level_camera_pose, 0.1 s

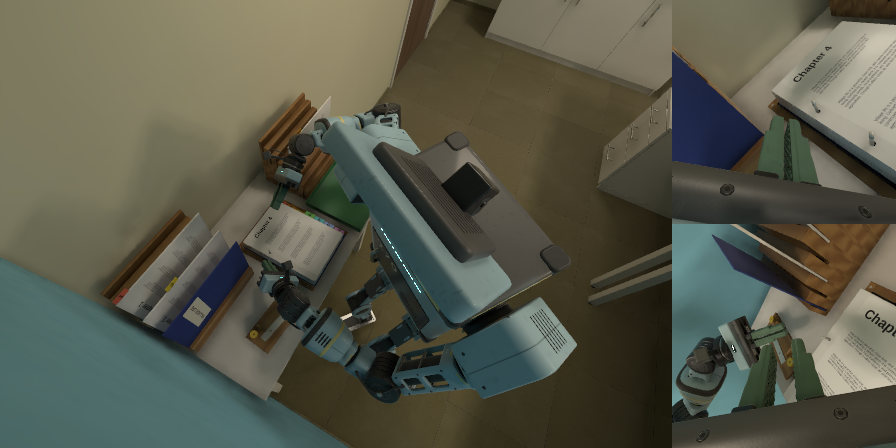R -140 900 557, -38 50 -78, -42 66 62, 17. L -164 1007 397, -49 44 75, 80 58 18, 4. Base. Camera 1126, 5 87 48, 100 -6 0
R465725389462550422458566562017 L459752349451544575580558518004 B500500500

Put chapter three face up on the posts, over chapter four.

R457717384469559425448555565017 L459752349451544575580558518007
